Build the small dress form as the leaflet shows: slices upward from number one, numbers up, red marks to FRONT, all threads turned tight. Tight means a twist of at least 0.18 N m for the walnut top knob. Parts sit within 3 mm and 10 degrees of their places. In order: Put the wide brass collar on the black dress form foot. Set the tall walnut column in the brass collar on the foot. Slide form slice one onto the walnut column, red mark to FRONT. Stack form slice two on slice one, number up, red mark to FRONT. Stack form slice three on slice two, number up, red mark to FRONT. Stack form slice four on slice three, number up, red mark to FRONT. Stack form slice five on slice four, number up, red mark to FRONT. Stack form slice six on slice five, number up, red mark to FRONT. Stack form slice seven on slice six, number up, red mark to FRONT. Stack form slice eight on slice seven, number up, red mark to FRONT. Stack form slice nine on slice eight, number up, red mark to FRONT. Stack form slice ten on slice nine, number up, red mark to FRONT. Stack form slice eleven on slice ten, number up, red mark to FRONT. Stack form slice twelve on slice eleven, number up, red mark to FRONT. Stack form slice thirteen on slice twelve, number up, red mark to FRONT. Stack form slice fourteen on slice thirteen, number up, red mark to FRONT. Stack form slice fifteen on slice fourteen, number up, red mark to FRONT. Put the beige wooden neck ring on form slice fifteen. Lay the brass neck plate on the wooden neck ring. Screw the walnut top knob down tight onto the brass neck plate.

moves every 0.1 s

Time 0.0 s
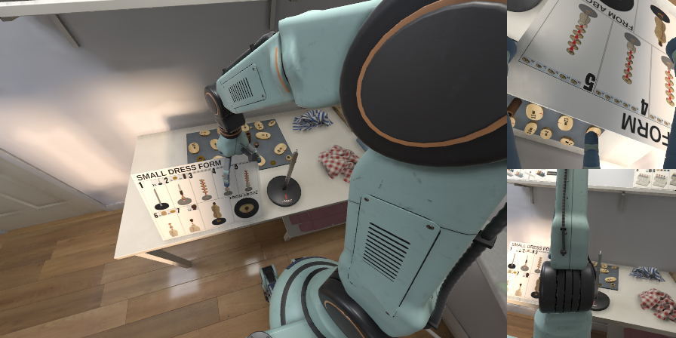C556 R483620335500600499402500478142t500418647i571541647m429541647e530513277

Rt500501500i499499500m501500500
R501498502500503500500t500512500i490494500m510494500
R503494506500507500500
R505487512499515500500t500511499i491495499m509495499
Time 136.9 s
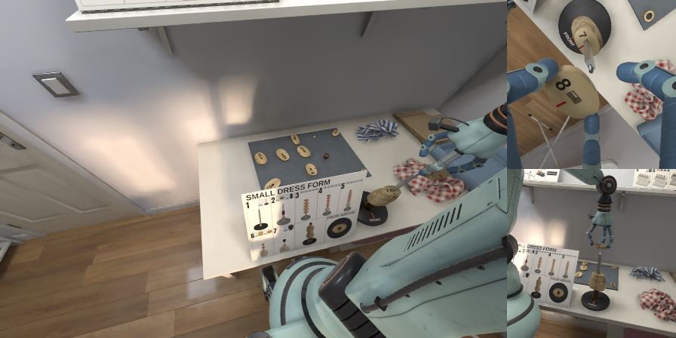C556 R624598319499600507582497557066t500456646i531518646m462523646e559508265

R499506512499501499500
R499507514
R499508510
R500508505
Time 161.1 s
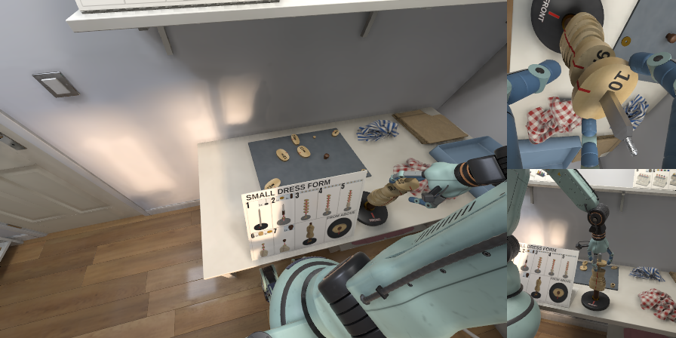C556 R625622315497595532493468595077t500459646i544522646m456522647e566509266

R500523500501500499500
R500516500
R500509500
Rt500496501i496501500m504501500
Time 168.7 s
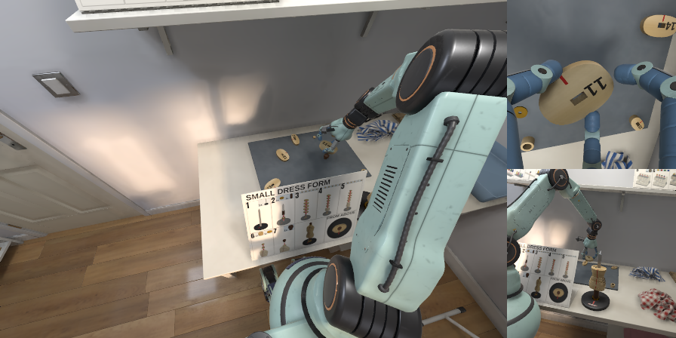C556 R581644382481596520528486595060t500460647i528517645m465521647e567529304

R528458466499484499500
R528459466499485499500
R528458466499485500500
R528457465499484500500
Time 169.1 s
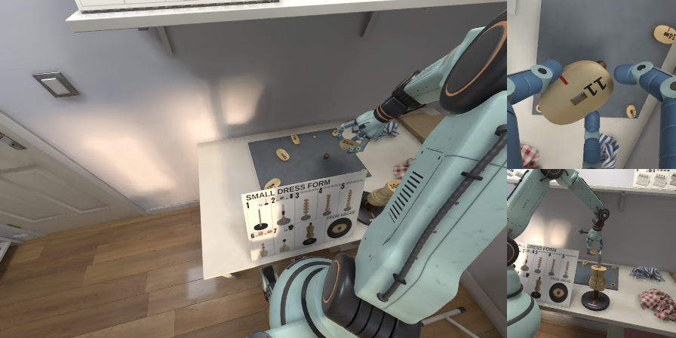C556 R593626367477596516506485599060t500460647i528517645m465521647e569520291

R529457465499483500500
R529457465499484500500
R529458465499484499500
R529462465499484499500
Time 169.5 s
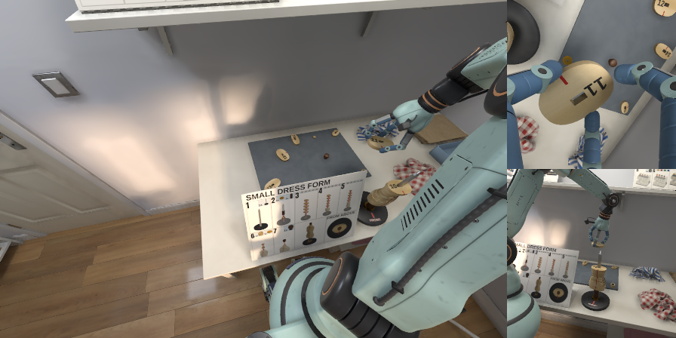C556 R605607352474596510482485597060t500460647i528517645m465521647e569515282

R530468464498484500500
R532478463498485500500
R533486462499485500500
R531493464499486500500
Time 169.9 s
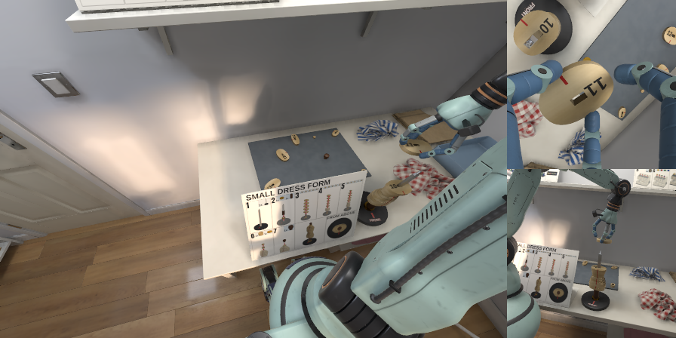C556 R620594334472596502457485589060t500460647i528517645m465521647e572514277

R526498469499488500500
R519500479499491499500
R511500488499494499500
R506501493
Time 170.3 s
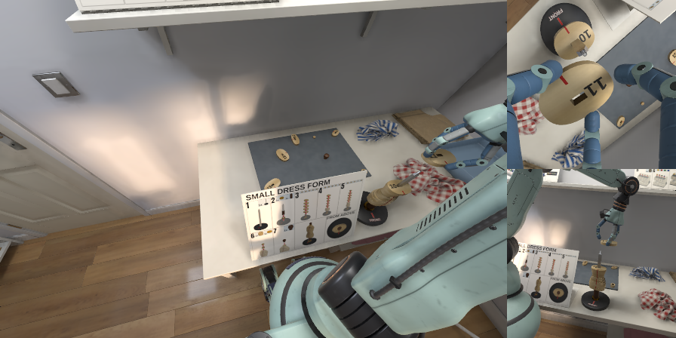C556 R628594324473596498445486582060t500460647i528517645m465521647e576515276

hold
R500500500
hold
R499500500
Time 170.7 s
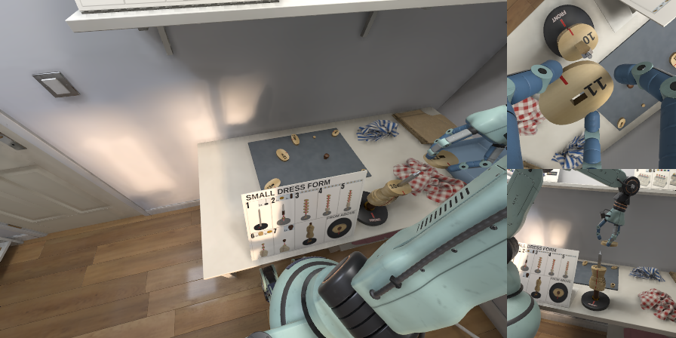C556 R629594323473596498445486582060t500460647i528517645m465521647e576515276

R497502499
R493504497
R489506494
R486508492500500501500
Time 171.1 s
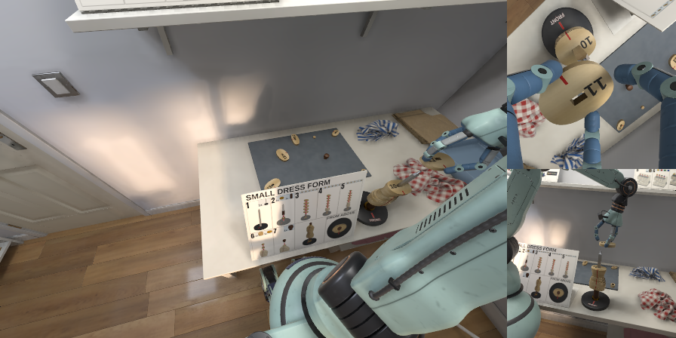C556 R626596321473596498445487582060t500460647i528517645m465521647e574514274

R486509492
R487508493
R491508495
R496509498
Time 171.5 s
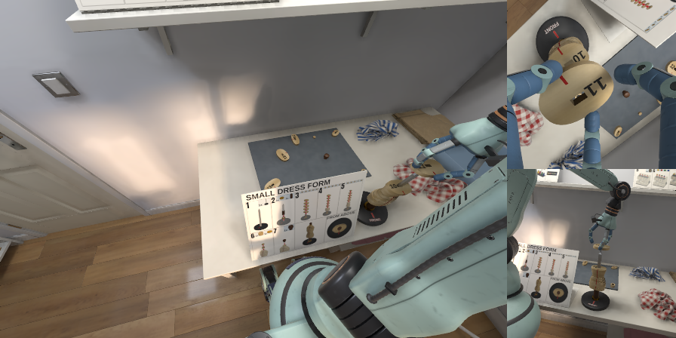C556 R621599318472596498445486582060t500460647i528517645m465521647e570512272

R499510499
R500510500
R500510500
R500511500
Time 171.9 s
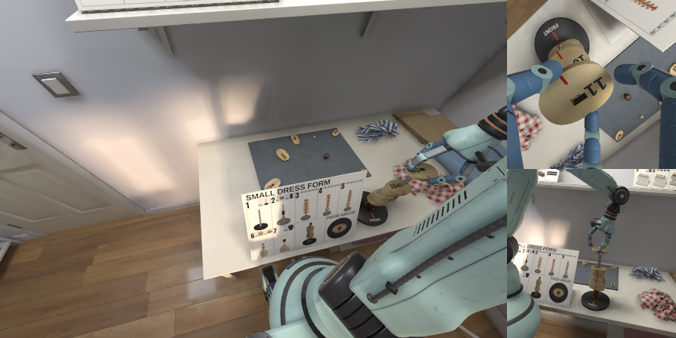C556 R620604318472596497445486582060t500460647i528517645m465521647e571512273

R500513500
R500516500
R501519500
R500522501
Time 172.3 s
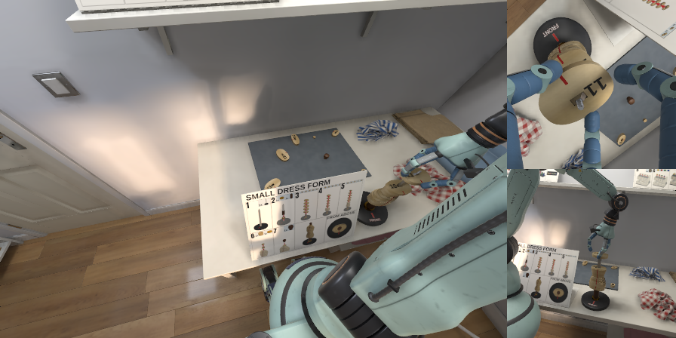C556 R620611318472596497445486582060t500460647i528517645m465521647e573513275

R500524501
R500523501
R500521500
R500519500
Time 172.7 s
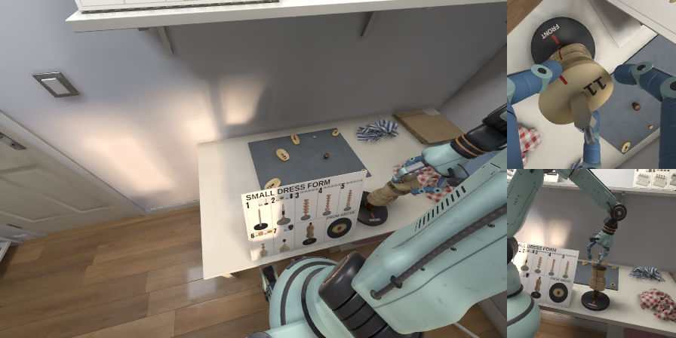C556 R620621318472596497445486582060t500460647i528517645m465521647e576515278

R500513501
R500508501t500504499m503495499
Rt500502500m501498500
R500501500t500499500i501501500m499501500
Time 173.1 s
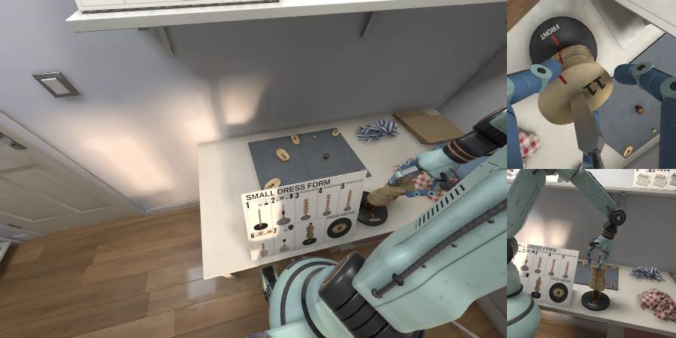C556 R620625318472596497445486582060t500459647i528517645m465520647e578516279

Rt500497500i503502500m497502500
Rt500495500i505503500m495503500
Rt500493500i510506501m493504500
Rt500496500i510505501m496502500
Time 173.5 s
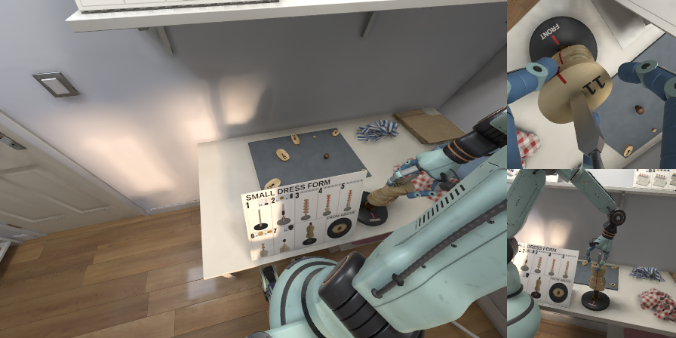C556 R620625318472596497445486582071t500454647i533520645m461523647e578516279

hold
hold
hold
R500498500
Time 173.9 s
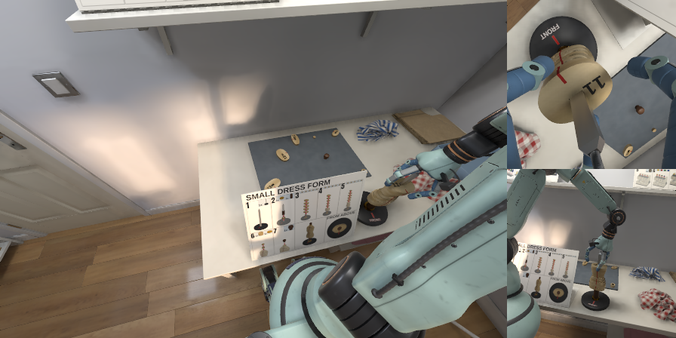C556 R620625318472596497445486582079t500452647i540523646m459524647e578516279

R498494500
R491490499
R484487500t500495500i506504501m495502500
R476483504501499499500t500487500i513508501m488506500
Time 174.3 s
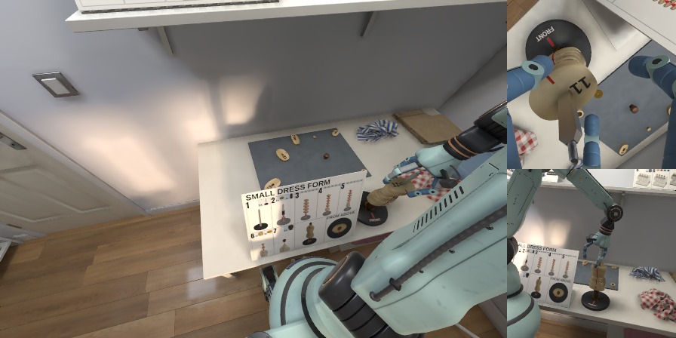C556 R615620318472596498445486582084t500450647i543525647m457525647e574514277

R471480509501498498500i512507500
R471479518500497498500
R472481527500497498500
R473490533500496498500
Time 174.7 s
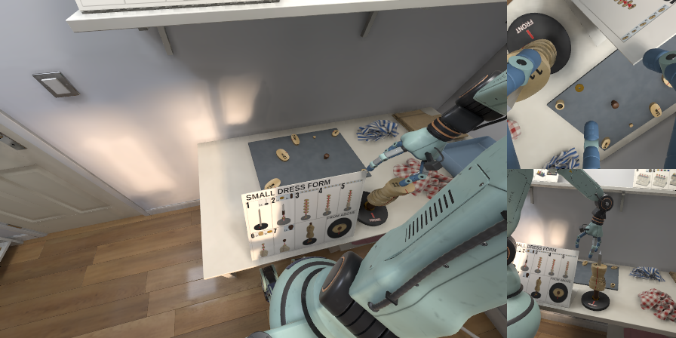C556 R603612328477597497441488580106t500439647i553531647m447530647e564511274

R472501536500495498500
R470515535501495499500
R468525534501495499500
R466530532501495498500
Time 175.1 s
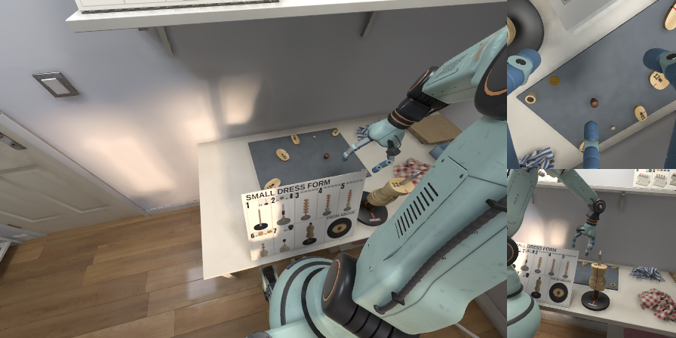C556 R590619342480598495434490575106t500439647i553531647m447530647e562513280

R465531531502495498500
R464532530502495498500
R464532529501495498500
R464532528501495498500
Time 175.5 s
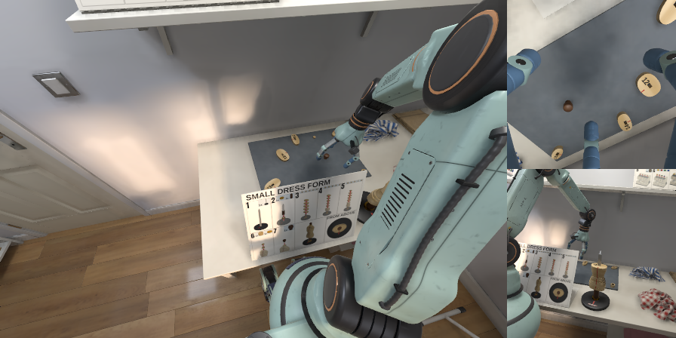C556 R574633355484598494428492569106t500439647i553531647m447530647e560519291

R464532528502495498500
R464532529502495498500
R464531529501495499500
R464531529501495499500
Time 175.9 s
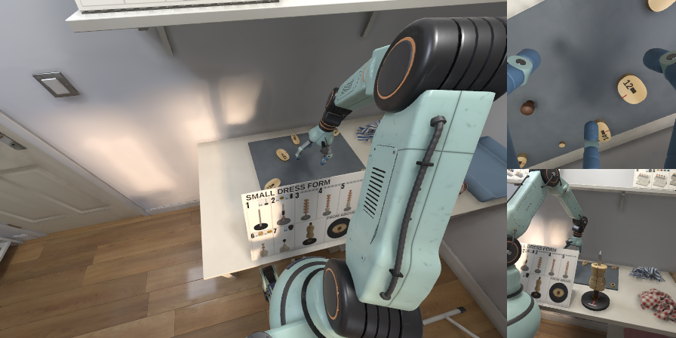C556 R560645366487599494423494564106t500439647i553531647m447530647e555527304

R464532529502495498500
R464532529502495498500
R465531528502496498500
R467528526502496498500
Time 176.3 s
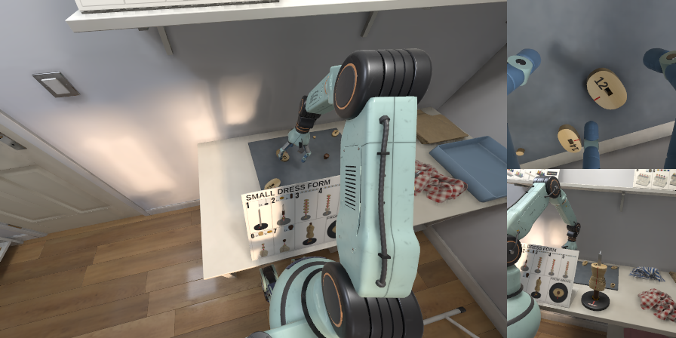C556 R543660380491599495418496558106t500439647i553531647m447530647e548539316

R469525524502495498500
R474520521502495499500
R479515517502496499500
R486509511
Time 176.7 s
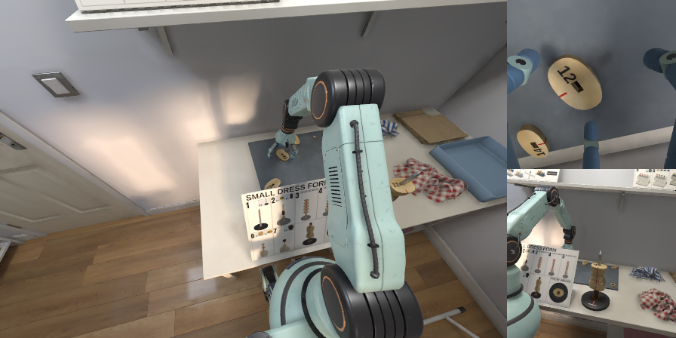C556 R533668388494600496415497552106t500439647i553531647m447530647e542549323

R491506506501498500500
R496502503
R499501501500500500500
hold
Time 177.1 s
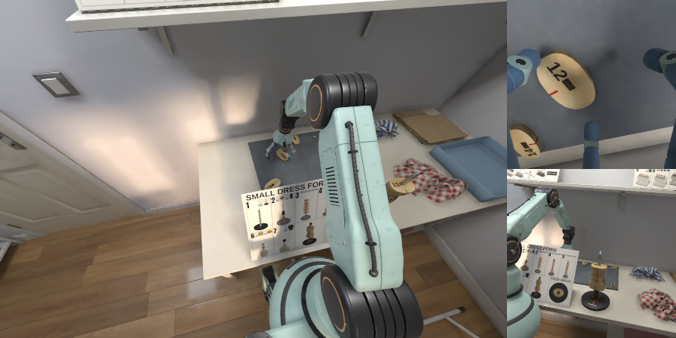C556 R531670389494600496414496551106t500439647i553531647m447530647e541551324

hold
R501502500
R501506500
R501511499
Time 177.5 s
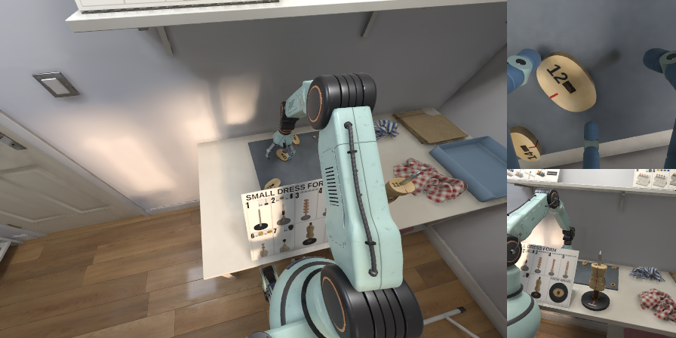C556 R531671389494600496414496551106t500439647i553531647m447530647e541552325

R501513499
R500512499
R500509500t500508500i495497500m505497500
R501505500t500514500i490494500m510494500
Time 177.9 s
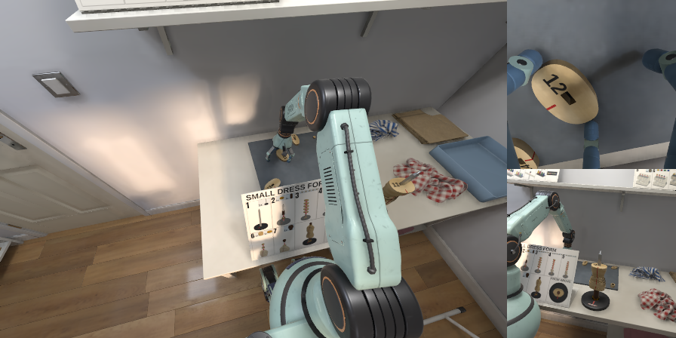C556 R532676389494600496414496551100t500443647i551529647m449529647e541555326

R501503501i489494500m510494500
Rt500496499i499500500m501499500
R500501500t500498499i499499500m505495500
Rt500500499i499500500
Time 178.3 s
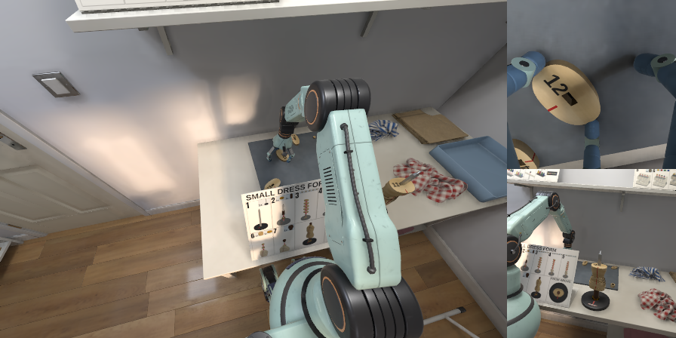C556 R532676389494600497414496551094t500443646i546526647m453528647e541555327

Rt500506500i495497500m506495500
Rt500508500i495497500m505495500
Rt500508500
Rt500506500m505493500
hold
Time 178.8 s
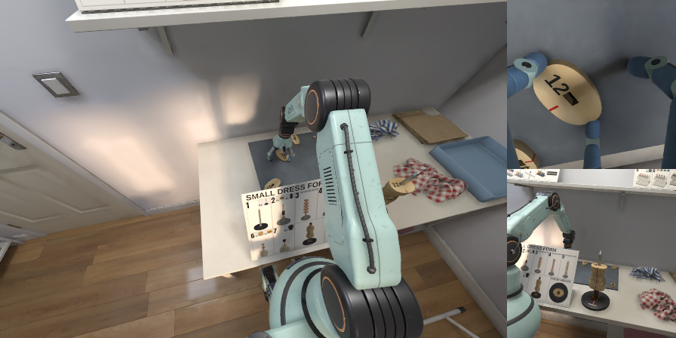C556 R532676389494600497414496551088t500445646i541523647m454528647e541555327

hold
R500497500
R501493499500501500500
R505485496500504500500
R510477492500507500500
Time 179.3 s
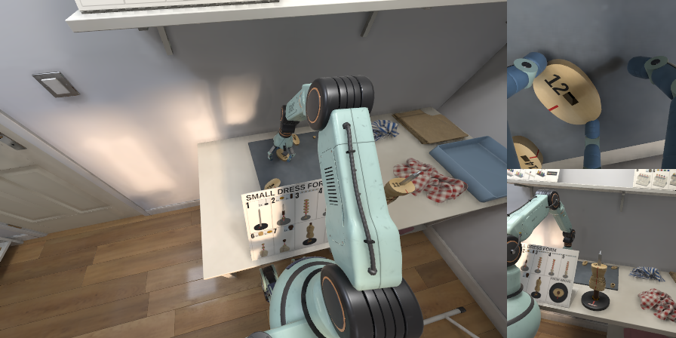C556 R533673388494600497416496553088t500445646i540523647m453528647e541553325

R516470487500512500500
R522466482500516500500
R528463478500519500500
R530463476499521500500
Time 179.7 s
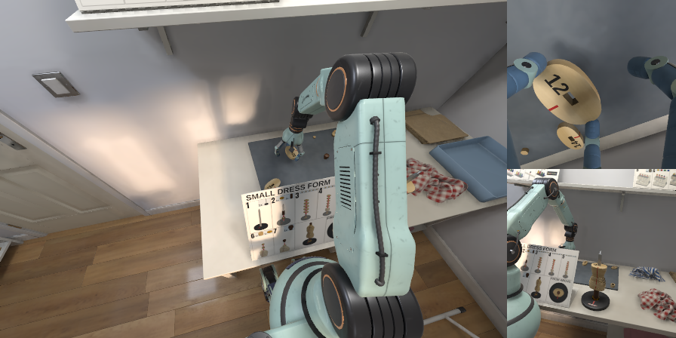C556 R542659381493600499430496571088t500445646i540523647m453528647e546539316

R531463476499521500500
R532462476499521500500
R532463476499522500500
R532463476499522500500
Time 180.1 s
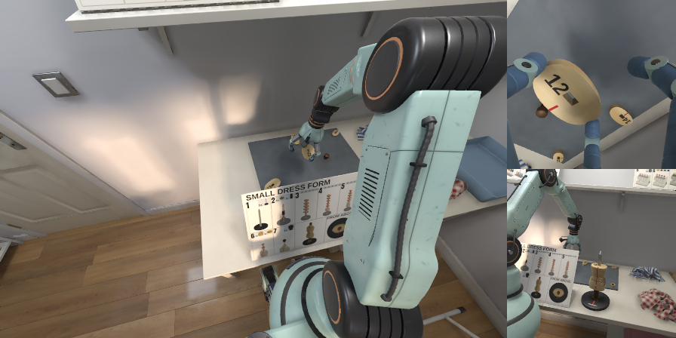C556 R555642371493600501457496590088t500445646i540523647m453528647e552525302

R532463476500521500500
R533463476500521499500
R533464476499521499500
R534463476499521500500
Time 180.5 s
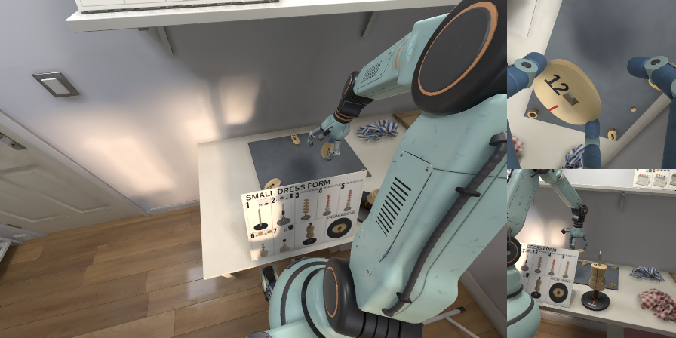C556 R570626360494600503488496599088t500445646i540523647m453528647e555516287

R534463476499521500500
R535463475499522500500
R535463474499522500500
R535463474499521500500
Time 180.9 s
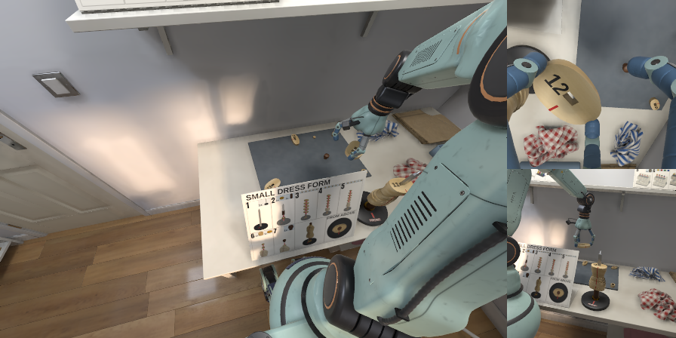C556 R585610350494600505520496598088t500445646i540523647m453528647e555510275

R536467474499521499500
R537474474500521499500
R538483473500521499500
R539490471499521500500
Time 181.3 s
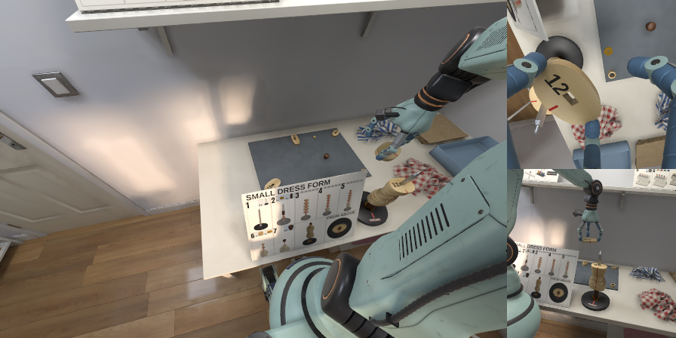C556 R601598338496600507550496586088t500445646i540523647m453528647e554508267

R539496471499521500500
R539499471499521499500
R536500473499519499500
R531500476500516500500
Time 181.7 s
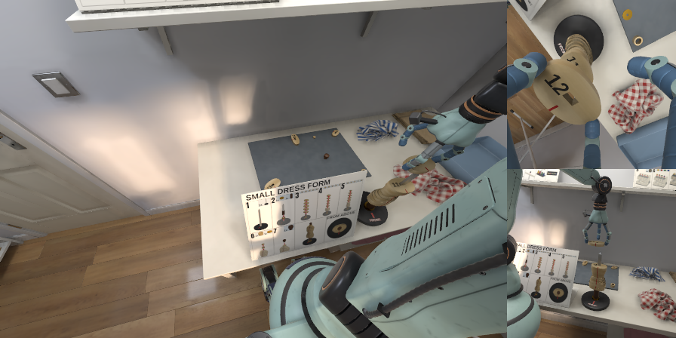C556 R618597325498600507574497567088t500445646i540523647m453528647e557508265

R522500483500512500500
R513500490499507499500
R506500495499503499500
hold
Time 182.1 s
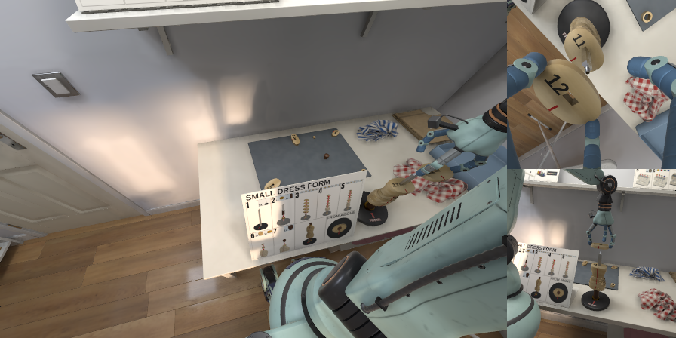C556 R624597320499600507582497557088t500445646i540523647m453528647e559508265

hold
hold
R500502504500501500500
R499504509
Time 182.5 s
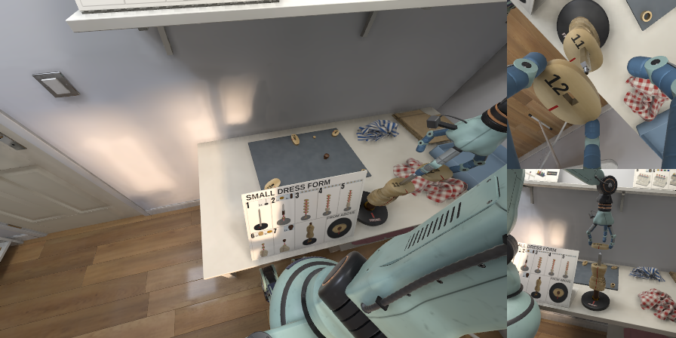C556 R624598321499600507582497556088t500445646i540523647m453528647e559508265

R499507513500501499500
R499509513
R499509509500501500500
R500509504
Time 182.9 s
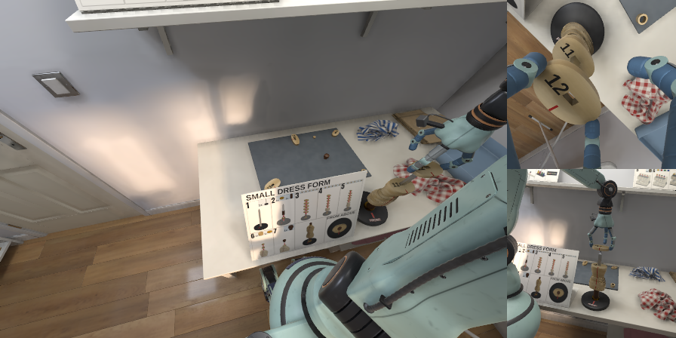C556 R624601325500600506583497555088t500445646i540523647m453528647e561509268

R500510501
R500510500
R500511500
R500513500
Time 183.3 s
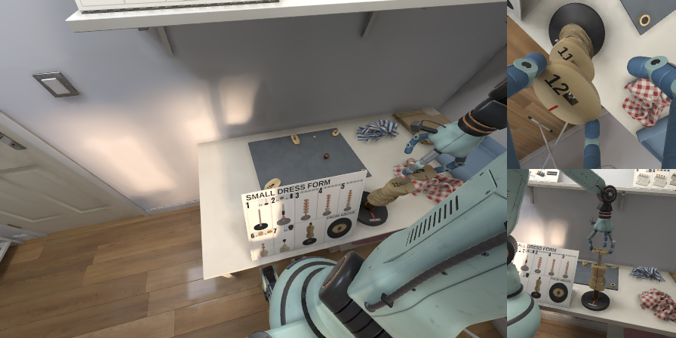C556 R624606326500600507583497555088t500445646i540523647m453528647e562509269

R500516500
R500519500
R500522500
R500523501
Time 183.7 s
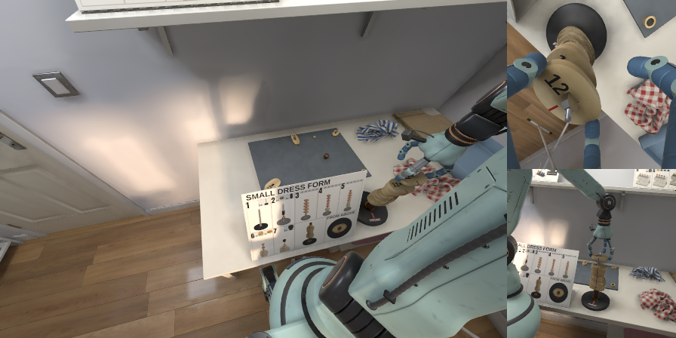C556 R624615326500600506583497555088t500445646i540523647m453528647e565511272

R500522501
R500520500
R500514500
R500508500t500504500m504494500
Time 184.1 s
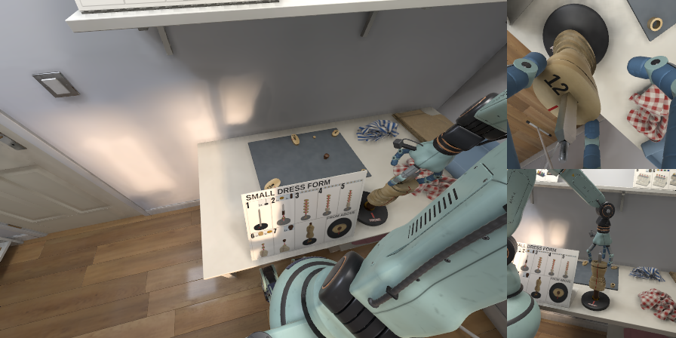C556 R624622326500600506583497555088t500445646i540523647m453528647e567512274

R500504500t500501500m501498500
R500501500t500499500i501501500m499501500
Rt500497500i503502500m497502500
Rt500495500i505503500m496502500
